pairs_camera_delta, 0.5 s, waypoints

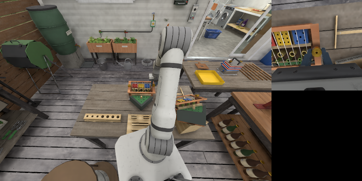R 173 -54 867, 1 64 77, 100 1 -2, 28. Base. Head -17 50. Camera 789, 0 -65 -76

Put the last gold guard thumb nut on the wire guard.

position x=+0 y=+7 z=+7 grip=-6
